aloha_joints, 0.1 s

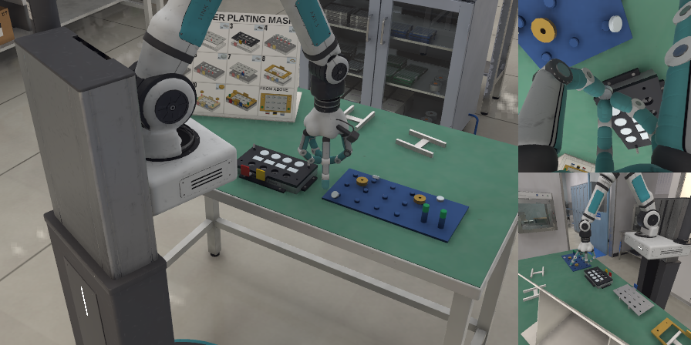R joints 7 26 128 -1 27 -126, 464 -50 69, 0 -1 -100, -50 87 -1, 12, tips 0 -14 133, 102 -33 139, 9 12 133, -8 11 133, -101 -32 139. Torso joints 715. Base. Camera -474 -977 919, 52 65 -56, 78 -63 -1
[0.122, 0.445, 2.226, -0.011, 0.463, -2.201, 0.08, 0.000, -0.014, 0.133, 0.102, -0.033, 0.139, 0.009, 0.012, 0.133, -0.008, 0.011, 0.133, -0.101, -0.032, 0.139, 0.715, 0.000, 0.000, 0.000]

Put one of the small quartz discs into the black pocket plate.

[0.001, 0.391, 2.330, 0.000, 0.420, -2.091, 0.00, 0.000, -0.010, 0.130, 0.102, -0.033, 0.139, 0.006, 0.009, 0.131, -0.006, 0.008, 0.130, -0.101, -0.032, 0.139, 0.715, 0.000, 0.000, 0.000]
